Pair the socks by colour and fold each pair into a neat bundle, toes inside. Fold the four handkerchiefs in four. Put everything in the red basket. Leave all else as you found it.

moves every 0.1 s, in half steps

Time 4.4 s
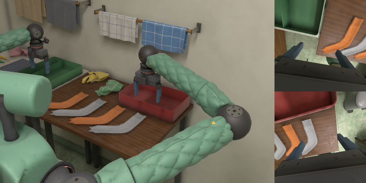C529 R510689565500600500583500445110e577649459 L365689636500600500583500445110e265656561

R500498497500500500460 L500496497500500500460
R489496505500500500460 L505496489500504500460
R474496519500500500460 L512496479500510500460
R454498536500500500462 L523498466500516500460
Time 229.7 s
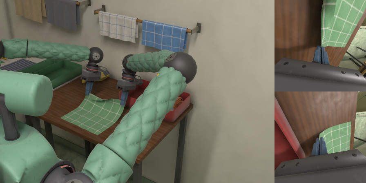C529 R480713590481594471448466422002e534617493 L431715617481594472448466422002e323640590

Re492514516
hold
hold
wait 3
R502498499
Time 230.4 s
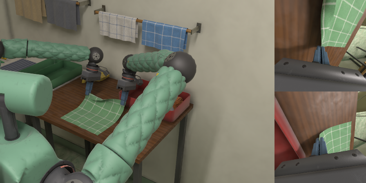C529 R480713590482594471448466421002e534616494 L431715617481594472448466422002e323640590

hold
hold
R500496497
R498494494502500499500 L499496496502500499500
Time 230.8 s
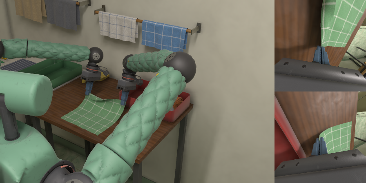C529 R480713590482594472448466421002e534617494 L431715617481594472448466422002e323640590

R495492489506500498500 L495494494503500498500
R488488484513500493500 L490492490506500495500
R485486479517500490500 L485490483511500492500
R481484474519500486500 L485492479513500491500e471500491
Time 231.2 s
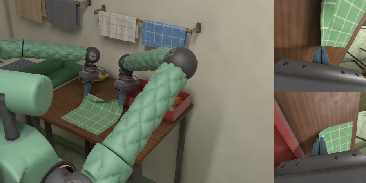C529 R477712587487597480447476419002e534611490 L429714615485596478446473420002e319640589

R483488473519500486500 L485494479513500491500
R483492473521500488500e479462485 L488496479513500493500
R484496472519500489500 L488498479510500493500
R483498470519500489500 L488498477508500494500
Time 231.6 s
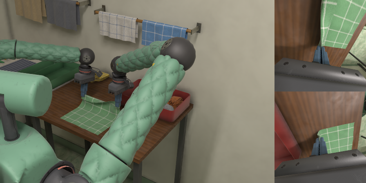C529 R474711581496600494445493417002e530600484 L426714611490598486445483418002e311640586

R483498470519500486500 L485498476508500494500
R482496471519500486500 L485498476508500494500
R482496471521500488500 L485498476508500494500
R483498470519500489500 L488498477508500494500e483504493
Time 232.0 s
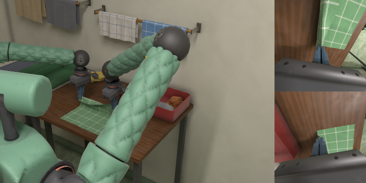C529 R470711576505600508445510417002e524590479 L423714606494599492445490417002e304642584

R483500470519500489500e448458493 L489500478508500497500
R484504472519500486500e439458497 L488502479508500497500
R483506473519500486500e443466499 L486506478506500495500
R486510473518500487500e461482504 L488510479506500495500
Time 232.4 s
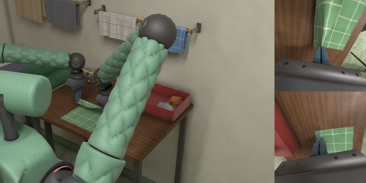C529 R466712570514597522447526419002e512580475 L420716602497600497445496417002e299642582

R486512473519500489500e474492509 L489512481505500496500
R487516475521500488500e479498512 L490512480505500496500
R486516473521500488500e480504517 L490512480505500496500
R484516475518500487500e487510519 L489514481
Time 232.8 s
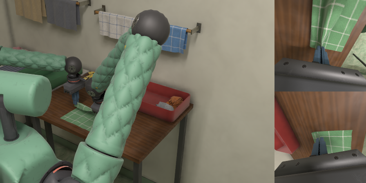C529 R464716565523591535450541424002e507577475 L418719599500600500444500417002e295645580

R485516476518500487500e480510524 L489516481
R489516481516500491500e470506524 L490514483
R491514484513500493500 L493510487
R493508487508500494500 L496506491
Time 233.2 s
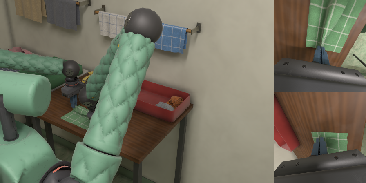C529 R461720562528586543453552429002e502576477 L416722596500600500444500417002e293646579

R498502494503500498500
hold
hold
R500496497
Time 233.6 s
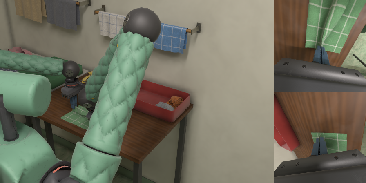C529 R461720562529585544453552429002e500576478 L416722596500600500444500417002e293647579

hold
R499498496502500499500 L499498496
R497500492503500498500 L496500495
R493504487505500496500 L494502492
R489506485505500496500 L489504488
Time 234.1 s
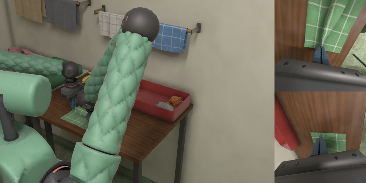C529 R460721561530584545454554430002e499576478 L415723595500600500444500417002e292647579

R488506484506500495500 L488506487
R488506484506500495500e476506518 L488506487
R490508483508500497500e476506518 L491506487
R490508483508500497500 L489506485
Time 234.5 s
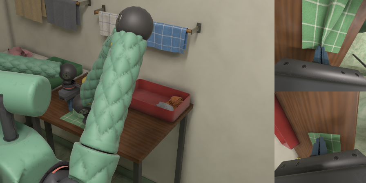C529 R458723558532581549456559432002e494575480 L413725593500600500444500417002e289649578

R489508481506500495500 L489508485
R489508481506500495500 L489508485
R490506483505500496500 L491506487
R493504487505500496500 L495504489
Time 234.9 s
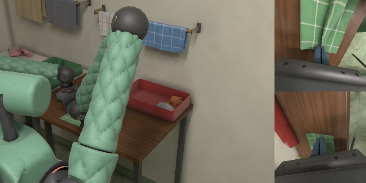C529 R455725555534578553457563435002e491576482 L410727591500600500444500417002e287651577

R496502491 L497502492
hold
L500498497
hold
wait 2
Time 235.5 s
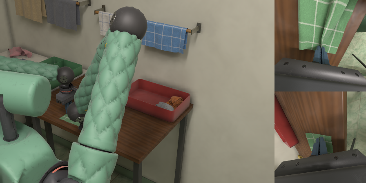C529 R455725554535577553458564436002e490576483 L410728590500600500444500417002e287651577

R500496497500500500523 L498496494502500499540
R499494496 L496496491502500499540
L493496487500500500540
R499492496 L491494484500500500540
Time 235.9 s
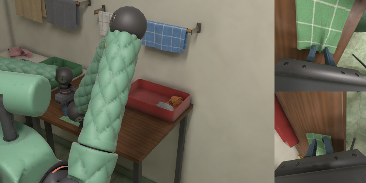C529 R455725554535577553458564435025e490576482 L409728588500600500444500417038e286652576

R499492496 L490494483500500500523
R499492496 L491496484
R499494496 L492496486e498498497
R500494497 L495496489
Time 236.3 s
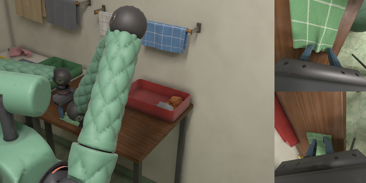C529 R454724553535577553458564436025e490575482 L407727586500600500444500417050e283652575

hold
hold
hold
R495492489e491498504 L499488498
R490484480e491490494 L496478498
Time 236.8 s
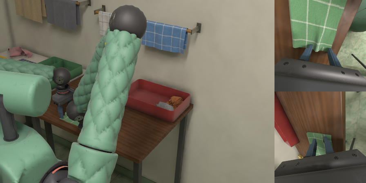C529 R454723552535577553458564435025e490575481 L407726586500600500444500417050e283652574

R485472469498500501500e493484483 L493466497
R487468465497500502500e501482474 L490462497
R494466467495500504500e507480473 L490462500501498502500
R501468474495500504500e516484474 L492466503501494502500
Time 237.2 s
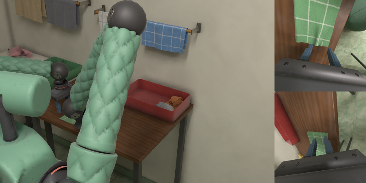C529 R452717546534579551457562434025e490570475 L405719586500600501445501416050e281651573

R509466481492496506500e531486468 L492470506500484500500
R517468485487492507500e546490462 L490474507500472500500
R527468486484490509500 L489476508500466500500
R532468482484490509500e591512462 L488476511500468500500
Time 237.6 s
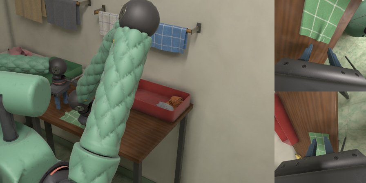C529 R456711543527585546458553426025e499566465 L402715588500600501462501407050e279651571

R536468481486490508500e614528467 L488478514500468500500
R542470482486492508500 L489480513500466500500
R546472482484492509500 L488482511500466500500
R543472481484490509500 L488482511500468500500
